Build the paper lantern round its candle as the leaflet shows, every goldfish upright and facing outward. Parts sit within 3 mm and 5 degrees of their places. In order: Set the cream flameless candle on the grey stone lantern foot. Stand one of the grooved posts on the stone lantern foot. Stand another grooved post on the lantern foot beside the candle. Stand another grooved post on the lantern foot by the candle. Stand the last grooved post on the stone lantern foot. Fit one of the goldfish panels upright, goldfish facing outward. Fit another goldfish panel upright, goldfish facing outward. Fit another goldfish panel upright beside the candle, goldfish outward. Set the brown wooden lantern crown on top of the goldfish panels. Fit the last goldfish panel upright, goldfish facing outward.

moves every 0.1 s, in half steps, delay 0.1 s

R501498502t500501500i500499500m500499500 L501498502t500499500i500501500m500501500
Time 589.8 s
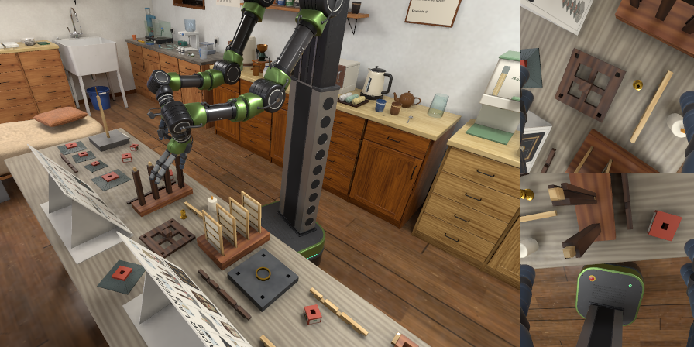C533 R414643525499599485432511573126t500425646i512574647m488574647e465592606 L427643466460592495536521591126t500575645i512426647m488426647e511586508

Rt500509500i500491500m500491500 L506502506501496502500t500491500i500509500m500509500
Rt500512500i500488500m500488500 L514506512501490504500t500488500i500512500m500512500
Rt500511500i500489500m500489500 L527516521504480507500t500489500i500511500m500511500
Rt500510499i500490499m500490499 L540522529507470510500t500489500i500511500m500511500
R503498503t500511500i500489500m500489500 L551528537510460512500t500489500i500511500m500511500
Rt500511500i500489500m500489500 L557532543510454514500t500489500i500511500m500511500
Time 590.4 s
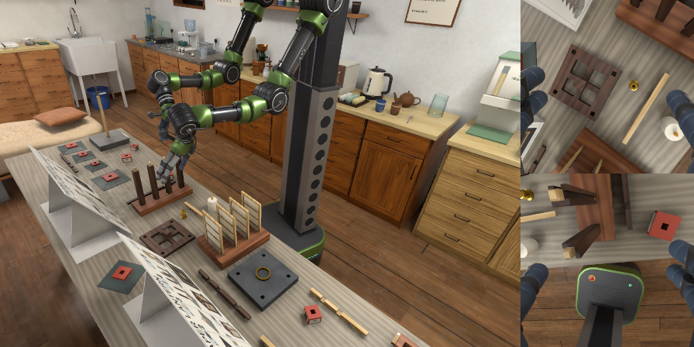C533 R414643524500599485432511573103t500439646i512559647m488559647e465592606 L430645468459591493528520594104t500561646i512440647m488440647e515590511

Rt500512500i500488500m500488500 L560536544509452516500t500489500i500511500m500511500
Rt500511500i500489500m500489500 L560536546509452516500t500489500i500511500m500511500
Rt500511500i500489500m500489500 L558538547509452516500t500489500i500511500m500511500
Rt500511500i500488500m500488500 L558536547507452517500t500489500i500511500m500511500
Rt500512500i500488500m500488500 L558538547506452519500t500495500i500504500m500504500
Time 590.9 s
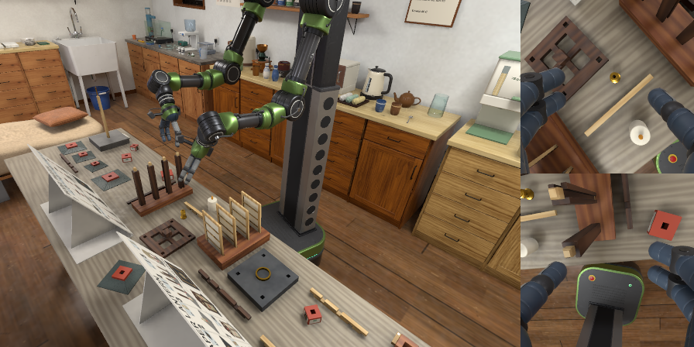C533 R414643525500599485432511573066t500458646i512541647m488541647e465592606 L442652477453587484493515599066t500542646i512459647m488459647e536602527

Rt500512500i500488500m500488500 L560536546506452519500t500485497i500512498m500512498
Rt500505500i500497500m500497500 L560536546504452520500t500495499i500504499m500504499
Rt500509498i500492499m500492499 L560536546503452518500t500486497i500512498m500512498
Rt500505500i500495500m500495500 L560538546501452518500t500505501i500497501m500497501
Rt500509497i500492498m500492498 L560538546501452518500
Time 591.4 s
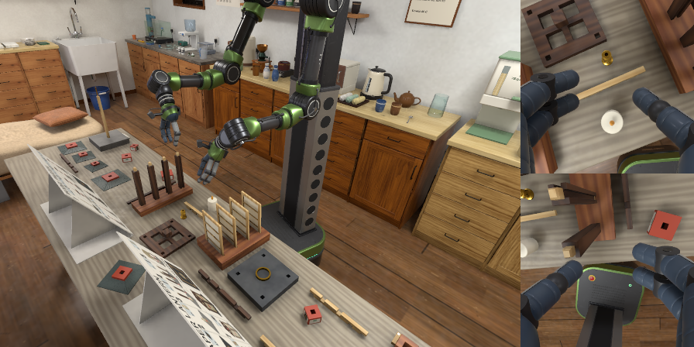C533 R414643525500599485432511573039t500472645i512528647m488528647e465592606 L453660485450582471460508591040t500528644i512471645m488471645e555605544

Rt500519494i500485496m500485496 L555542544500454519500
Rt500504499i500496499m500496499 L550550539500454519500
Rt500494503i500504502m500504502 L539556530499460517500
Rt500489504 L527560521498466513500
L514548512499476509500
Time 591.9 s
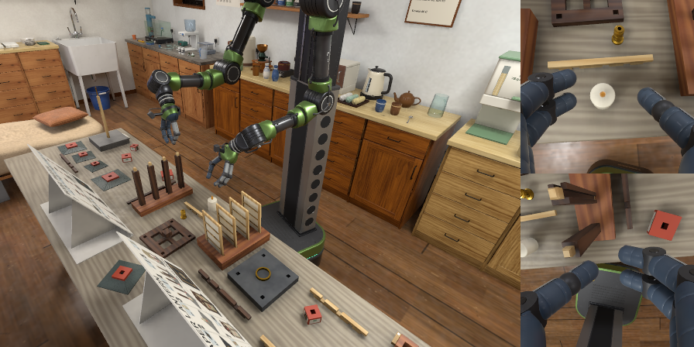C533 R414643525500599485432511573022t500481643i512520645m488520645e465591606 L462668492452577457436502576054t500536645i512465647m488465647e567604553

L508532506
hold
hold
hold
hold
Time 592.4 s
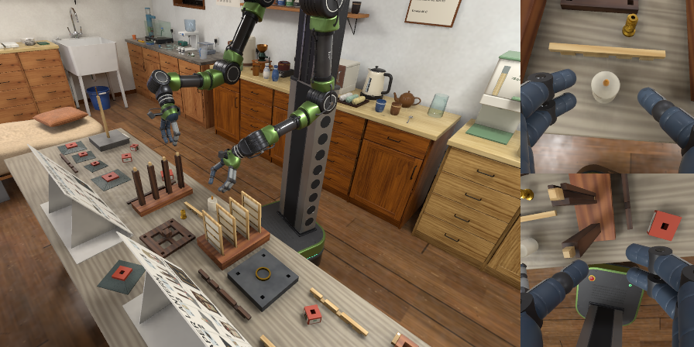C533 R414643525500599485432511573033t500475646i512525647m488525647e465591606 L464674493454575452428500569054t500536645i512465647m488465647e569603554

hold
hold
L501498502
R503498503
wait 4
L499514498
L496534495
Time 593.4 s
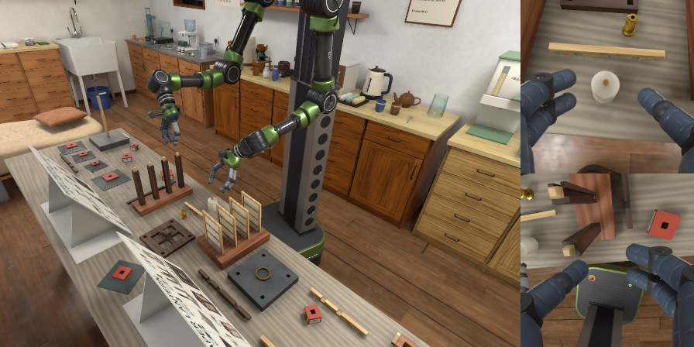C533 R414643525499599485432511573033t500475646i512525647m488525647e465592606 L464674493454575452428500569054t500536645i512465647m488465647e569603554

L493556490
L488568487
L488568487
L488560487
L488550487
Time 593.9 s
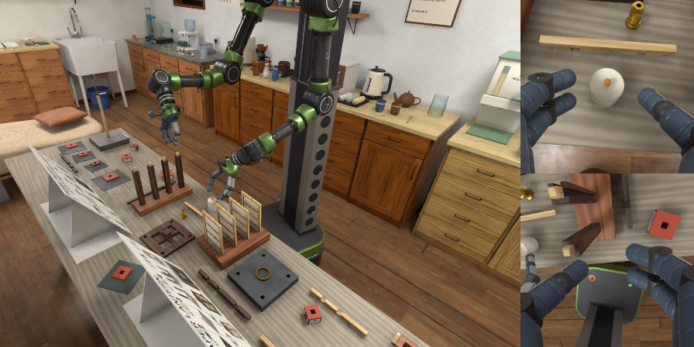C533 R414643525500599485432511573033t500475646i512525647m488525647e465592606 L462684491454574452428500569054t500536645i512465647m488465647e564604550

L490542488
L491528492
L497516497
hold
hold
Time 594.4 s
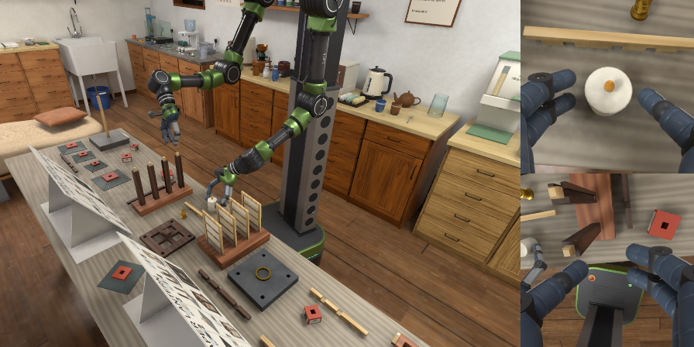C533 R414643525500599485432511573033t500475646i512525647m488525647e465592606 L460692488454574452428500569054t500536645i512465647m488465647e558605546

hold
Lt500496500i500504500m500504500
Lt500495500i500505500m500505500
Lt500495500i500505500m500505500
Lt500495500i500505500m500505500
Lt500495500i500505500m500505500
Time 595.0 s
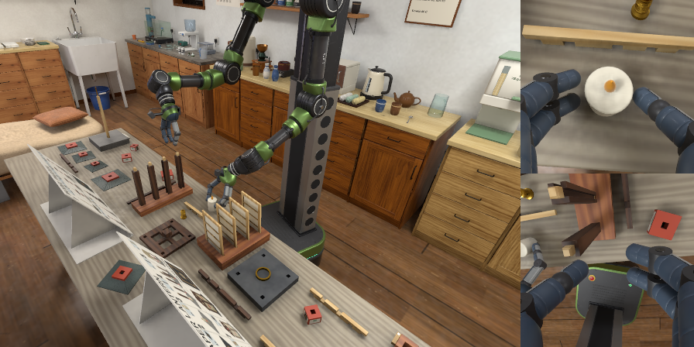C533 R414643525500599485432511573033t500475646i512525647m488525647e465592606 L460692488454575452428500569045t500531645i512469647m488469647e558605546

Lt500495500i500505500m500505500
Lt500495500i500505500m500505500
Lt500495500i500505500m500505500
Lt500499500i500506500m500506500
Lt500498499i500502499m500502499
Lt500494498i500504498m500504498
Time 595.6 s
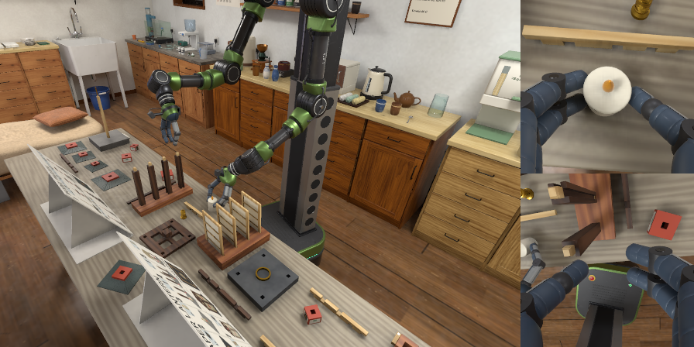C533 R414643525500599485432511573033t500475646i512525647m488525647e465592606 L460692488454575452428500569033t500526646i512476647m488476647e558605546

Lt500492497
Lt500492498i500504499m500504499
Li500505499m500505499
Lt500494499
hold
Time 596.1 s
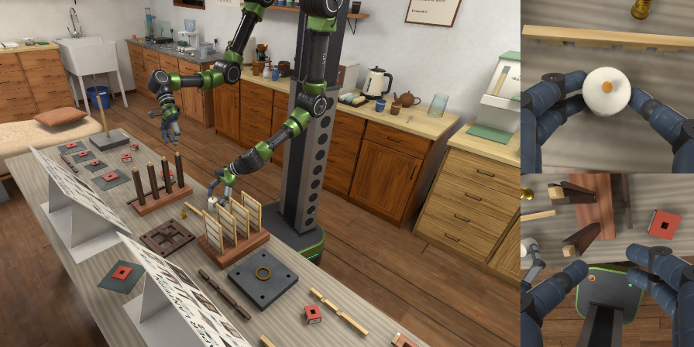C533 R414643525500599485432511573033t500475646i512525647m488525647e465592606 L460692488454575452428500569032t500524645i512475647m488475647e558605546

hold
R501494498495500506500 L501480502
R503490491491500511500 L501460502
R505484482486500521500 L503430503499504502500
R507480475480500529500 L503408503499508502500
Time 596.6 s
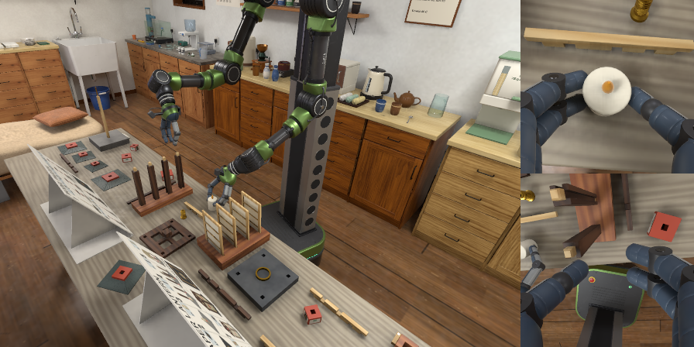C533 R414642524498599484432510573033t500475646i512525647m488525647e466592606 L460690488454575452428500569032t500525645i512476647m488476647e559605547

R510476470475500535500 L502404501498510501500
R509474468474500537500 L502414499500510500500
R508474466472500538500 L502442499
R508474464470500539500 L502470499500504500500
R508476464471500540500
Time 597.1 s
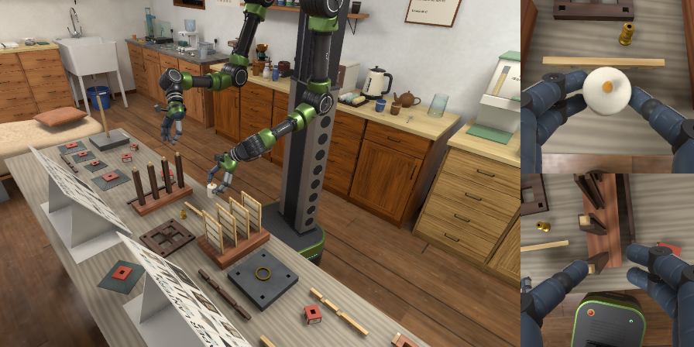C533 R415638518477592469430506571033t500475646i512525647m488525647e474597611 L460674489451574454432500573032t500525645i512476646m488476647e564604551

R508482466471500540500 L501496502
R508498472472500538500
R506516479471500536500
R505530488476500530500
R505536496480500525500
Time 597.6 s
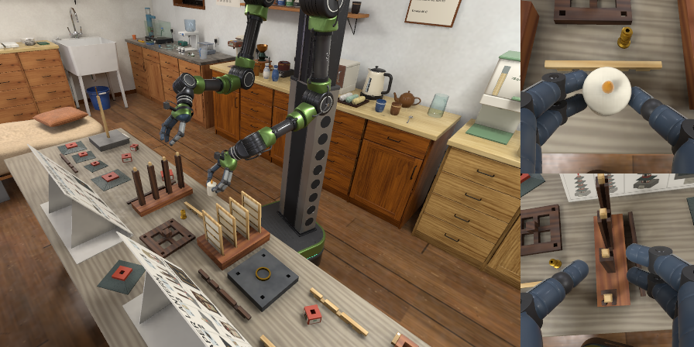C533 R416635511455576453429502571033t500475646i512525647m488525647e482601617 L460673489451574455432500574032t500525645i512476647m488476647e565604551

R502526501488500516500
hold
hold
hold
hold
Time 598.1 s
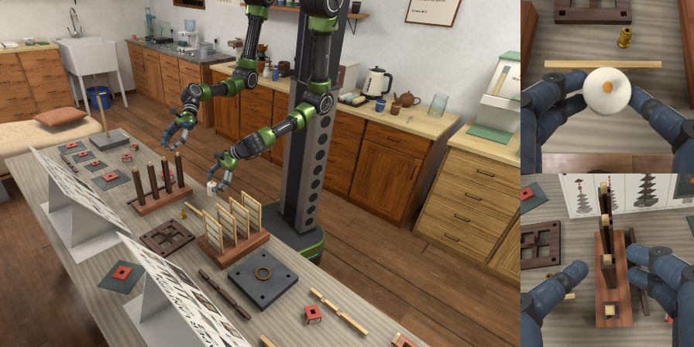C533 R416640510447566447429500571033t500475646i512525647m488525647e486602621 L460673489451574455432500574032t500525645i512476646m488476647e565604551

R499514498
R496532493500502500500
R492554488
R489566485
R486566483500502500500
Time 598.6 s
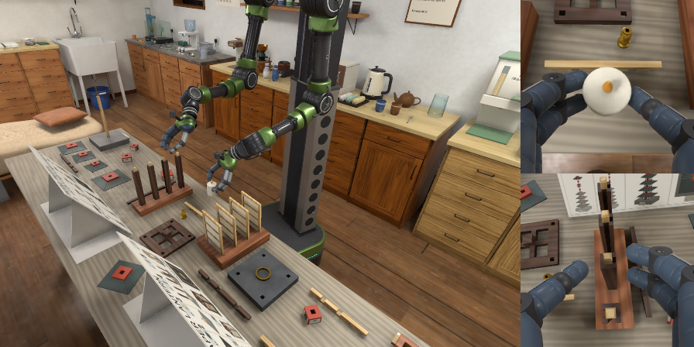C533 R415646509447566447430500571033t500475646i512525647m488525647e484601619 L460673489451574455432500574032t500525645i512476646m488476647e565604551

R486556483
R488548487
R488540489
R492528494
hold
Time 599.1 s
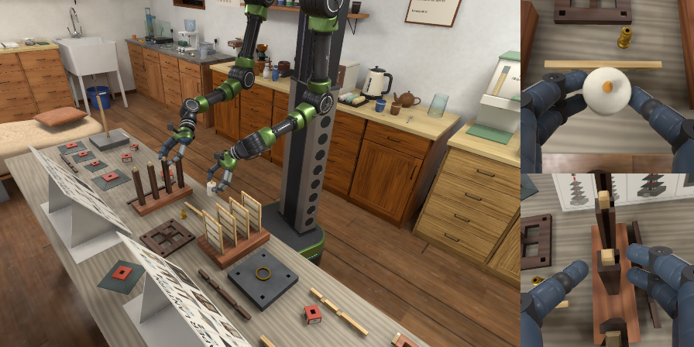C533 R412656506446566448430500572033t500475646i512525647m488525647e481600615 L460673489451574455432500574032t500525645i512476646m488476647e565604551

hold
hold
hold
Rt500505500i500494500m500494500
hold
Rt500505500i500494500m500494500
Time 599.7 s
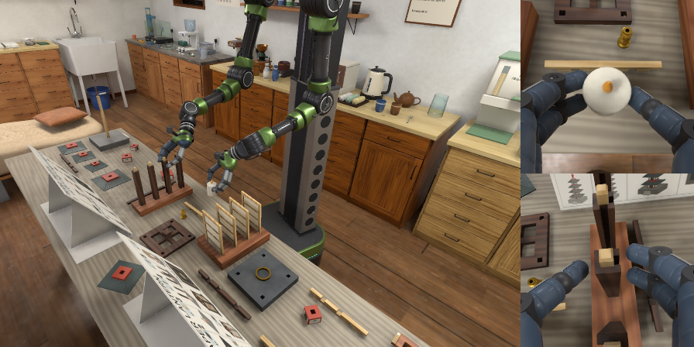C533 R412658505446566448430500572031t500475646i512524647m488524647e480599614 L460673489451574455432500574032t500525645i512476646m488476647e565604551

Rt500505500i500494500m500494500
Rt500505500i500494500m500494500
Rt500505500i500494500m500494500
Rt500501499i500498499m500498499
Rt500505498i500496498m500496498
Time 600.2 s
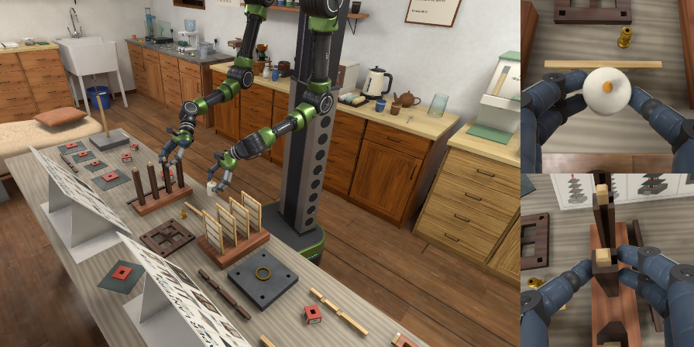C533 R412658505446566448430500572017t500482646i512516648m488516648e480599614 L460673489451574455432500574032t500525645i512476646m488476647e565604551

Rt500508496i500494497m500494497
Rt500510496i500493497m500493497
Rt500509497
hold
hold
R501482502 L502482493
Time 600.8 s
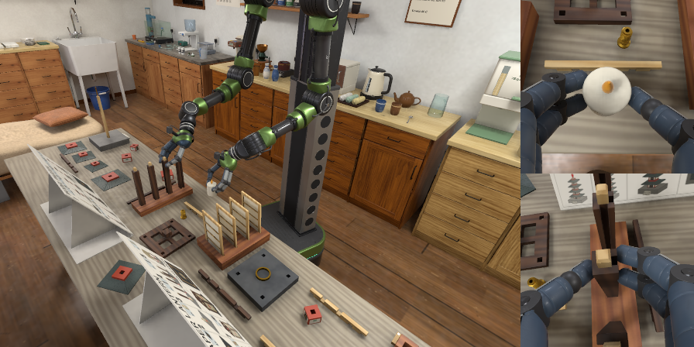C533 R412658505446566448430500572016t500483645i512515646m488515647e480599614 L460673489451574455432500574032t500525645i512476646m488476647e565604551

R499464504 L501464483
R493440512 L500436466
R487424527 L500412454499500498500
R478416553 L499394444
R478418580 L500384437
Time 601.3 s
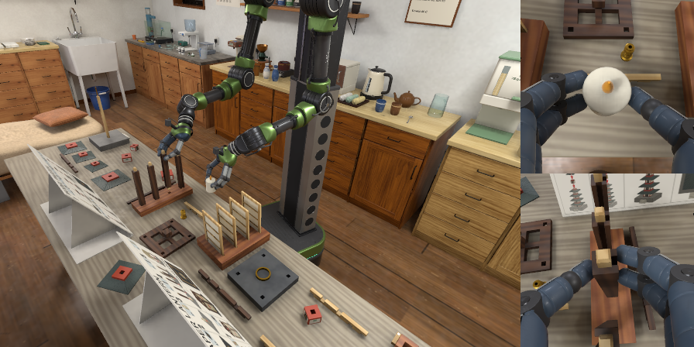C533 R410647508446566447430500572016t500483645i512515646m488515646e482600617 L460661482451574455433500574032t500525645i512476646m488476647e563604551

R508434596 L500384437501500498500
R544450602 L501388441
R579464601 L501404449
R597472598 L503424461499500498500
R605476596 L501452477
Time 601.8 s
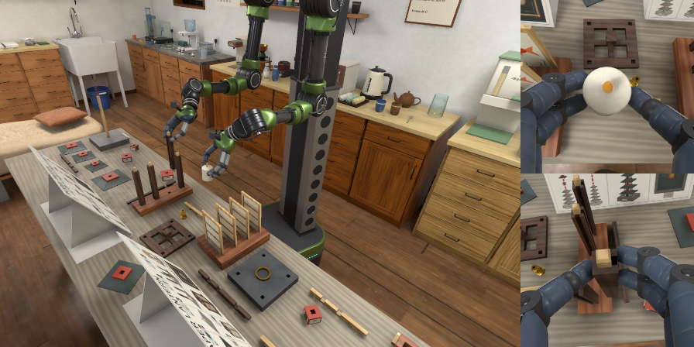C533 R415638525447566447430500571016t500483645i512515646m488515646e490604629 L460643472451575455433500574032t500525645i512476646m488476647e558605548

R606478593
R606480593
R604480594 L500496500
R603480592
R598480587
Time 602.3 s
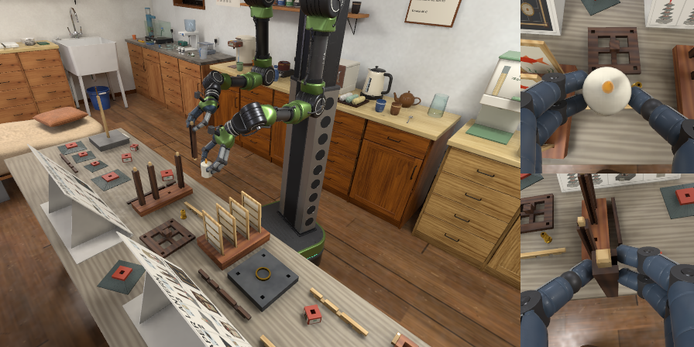C533 R438633545446566448430500572016t500483645i512515646m488515646e511603652 L460638469452575455433501574032t500525645i512476646m488476647e556605545

R585482572
R566486557
R540492536
R520496519
hold
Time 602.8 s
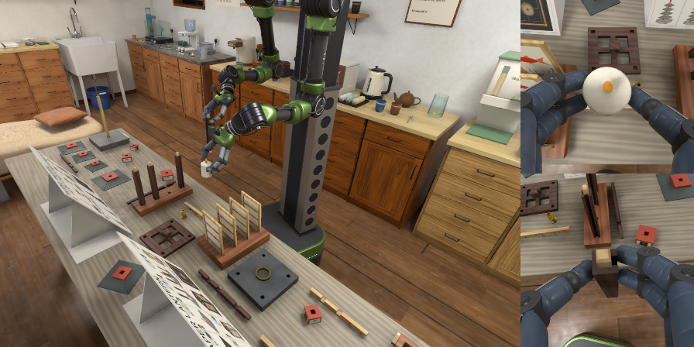C533 R450631556446566448430500572016t500483645i512515646m488515646e520599665 L460638470452575455433501574032t500525645i512476646m488476647e556605545

hold
hold
hold
B501500501
B506500508
B515501521
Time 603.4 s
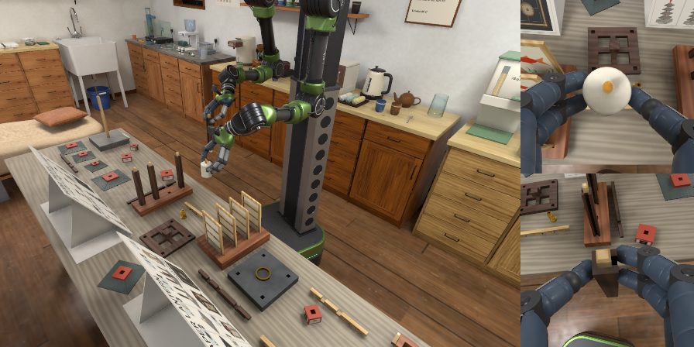C533 R450631556447566447430500571016t500483645i512515646m488515646e520599666 L460638469452575455433501574032t500525645i512476646m488476647e556605545

B527502537
B537502551
B546503563
B551504571
B555505575
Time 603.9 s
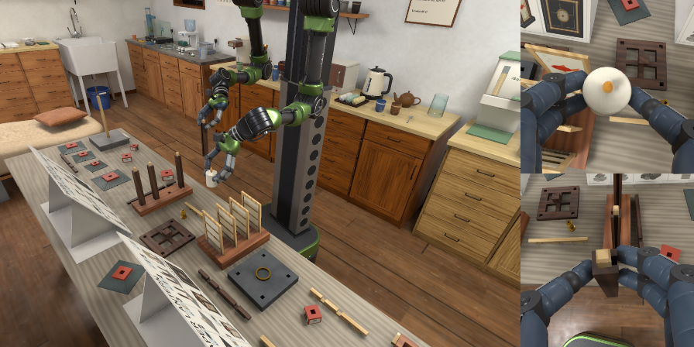C533 R446631535454566440421500561016t500483645i512515646m488515646e499599653 L467638451459575449423501564032t500525645i512476646m488476647e552605539

B555505575
B553505573
B547505566
B540503556
B531502543
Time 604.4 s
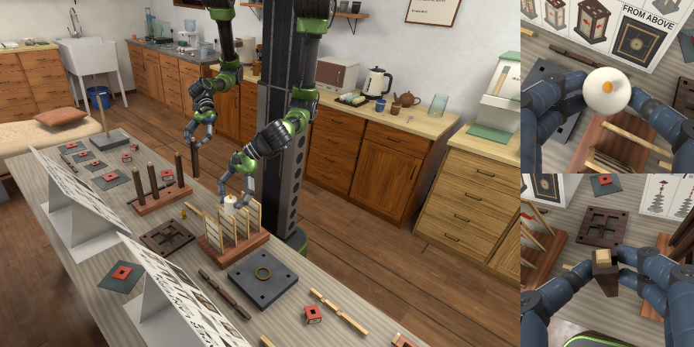C533 R444631494471566431408500539016t500483645i512515646m488515646e467599623 L487639419473575440409501542032t500525645i512476646m488476647e546605526

B520501528
B509501513
hold
hold
hold
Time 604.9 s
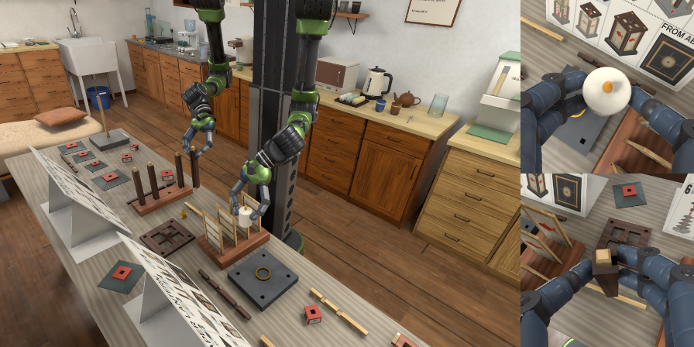C533 R447631481477566429405500530016t500483645i512515646m488515646e457599611 L496638410478575438406501534032t500525645i512476646m488476647e546605522

hold
hold
hold
hold
hold
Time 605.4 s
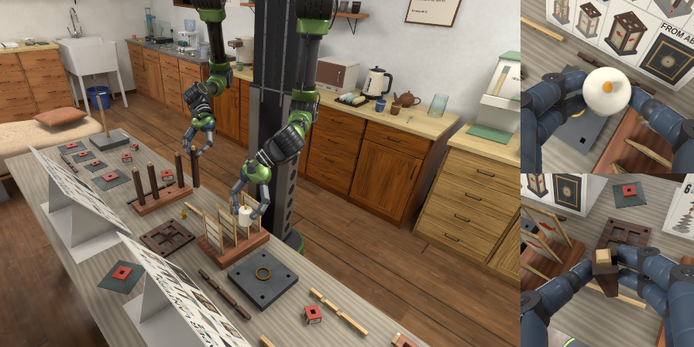C533 R447631481477566429405500530016t500483645i512515646m488515646e457599611 L496638409479575438406501534032t500525645i512476646m488476647e545605522

hold
L506512500
L513530494
L524558489
L535578485
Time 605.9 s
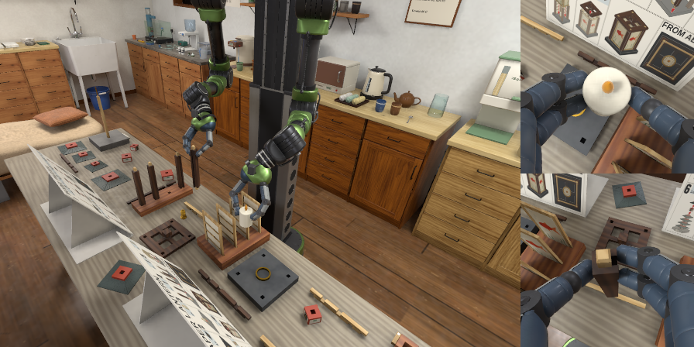C533 R447631481477566429405500530016t500483645i512515646m488515646e457599611 L497640409479575438406501534032t500525645i512476646m488476647e545605521

L543598483500498500500
L547608482
L549612481
L549614481
L543612483
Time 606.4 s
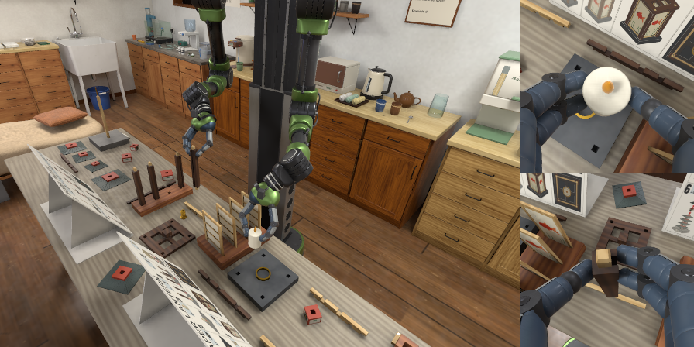C533 R447631481477566429405500530016t500483645i512515646m488515646e457599611 L504658406479575438406501533032t500525645i512476646m488476647e545605519

L536608487500498500500
L525592492
L514572498
L506544500
hold
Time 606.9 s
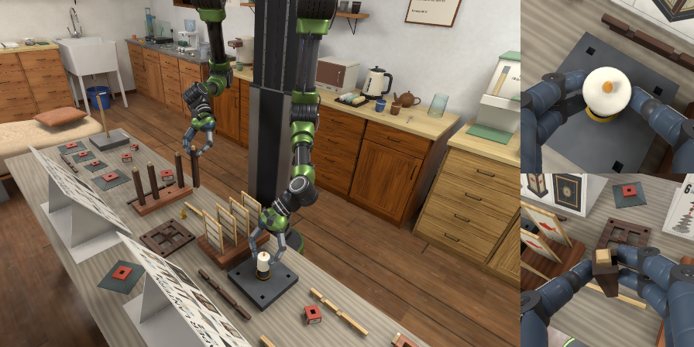C533 R447631481477566429405500530016t500483645i512515646m488515646e457599611 L511679403479575438405501532032t500525645i512476646m488476647e544605511

hold
hold
hold
L501502502509500501500
L498504501518500503500
L497506497525500501500
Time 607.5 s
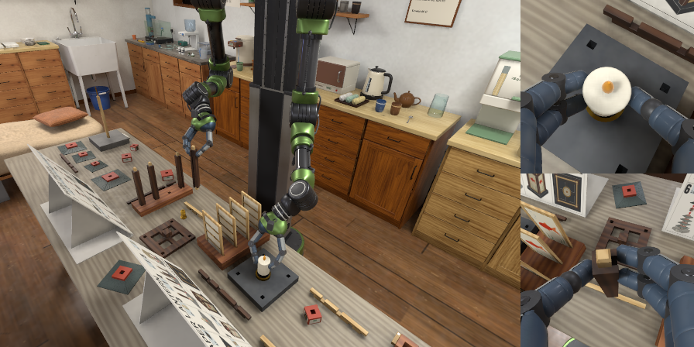C533 R447631481477566429405500530016t500483645i512515646m488515646e457599611 L511681403479576438405501532032t500525645i512476646m488476647e544605511

L497508497525500499500
L499508496518500497500
L500508500
L499506498
L499504498
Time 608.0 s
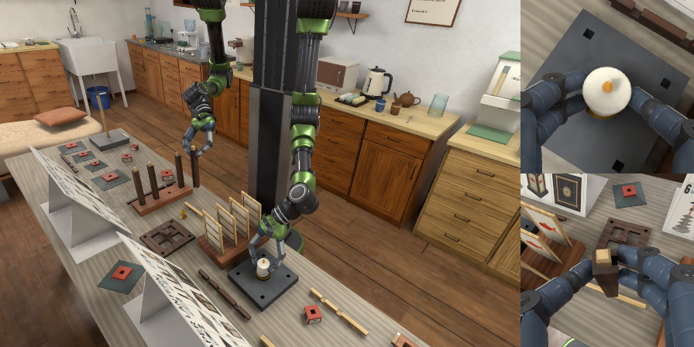C533 R447631481477566429405500530016t500483645i512515646m488515646e457599611 L510683402480584449405496532032t500525645i512476646m488476647e544604504

L500506500498500501500
L501506502492500502500
L502508506487500506500
L501510510483500507500
L502510512483500507500
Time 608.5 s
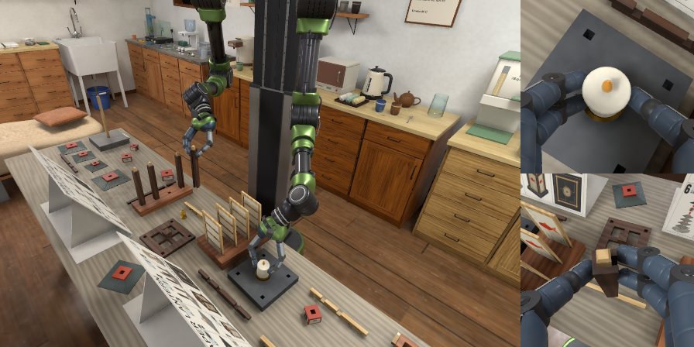C533 R447631481477566429405500530016t500483645i512515646m488515646e457599611 L510685402478581446405496532032t500524645i512476647m488476646e544604505

L502510512483500505500
hold
L502502506
hold
hold
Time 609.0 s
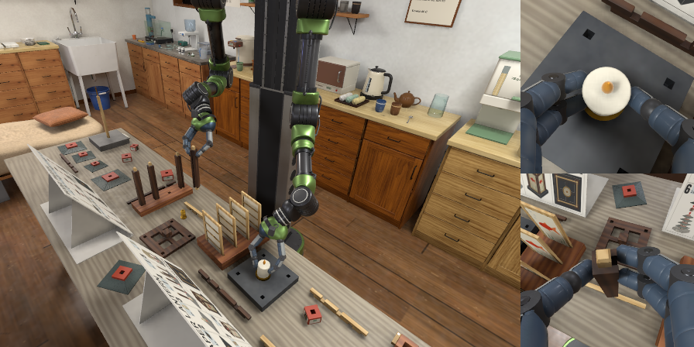C533 R447631481477566429405500530016t500483645i512515646m488515646e457599611 L511686403476576439405496532032t500524645i512476647m488475647e544604507

hold
Lt500497499i500503499m500503499
Lt500499500i500501500m500500501
Lt500502500i500498500m500498500
Lt500503500i500497500m500497500
Lt500504500i500496500m500496500
Lt500508500i500492500m500493500
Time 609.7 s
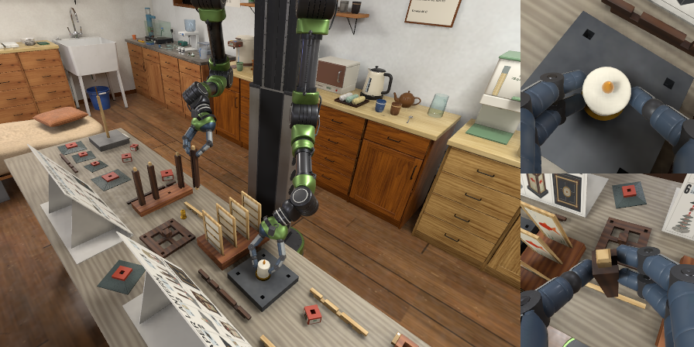C533 R447631481477566429405500530016t500483645i512515646m488515646e457599611 L511686403476576439405496532036t500526645i512474647m488474647e544604508

Lt500508500i500492500m500493500
hold
Li500497500
hold
L502490506t500501500
L504470511m500499500
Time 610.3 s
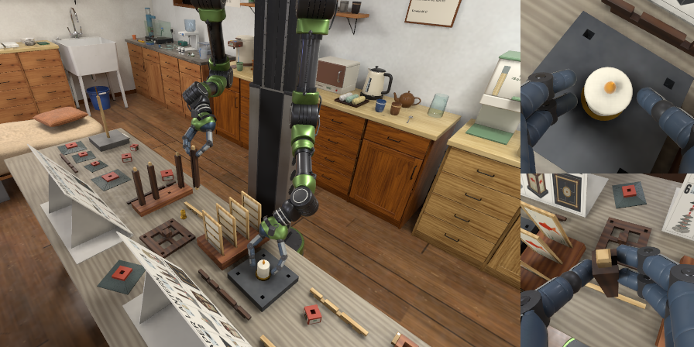C533 R447631481477566429405500530016t500483645i512515646m488515646e457599611 L511686403476576439405496532053t500535645i512465647m488466647e544604507

L506444519
L511414528
L512390534
L513372536
L498370534498504501500t500492500i500508500m500509500
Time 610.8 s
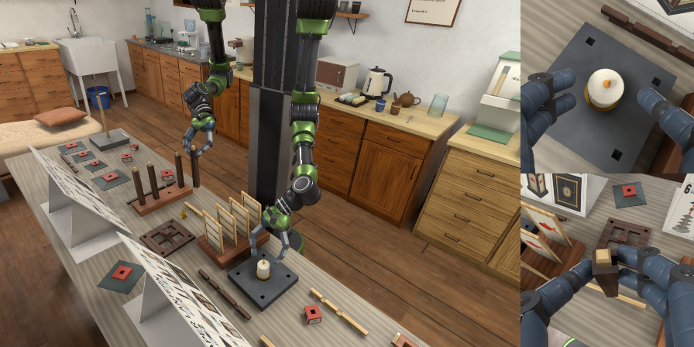C533 R447631481477566429405500530016t500483645i512515646m488515646e457599611 L512675406476576439405496532054t500536645i512465647m488465647e545605516

L473380534496510501500t500498500i500502500m500502500
L438404536496516501500t500495499i500504499m500504499
L404434542496518501500t500495500i500505500m500506500
L386458558496520499500t500496500m500505500
L383472576496522501500t500496500i500504500m500505500
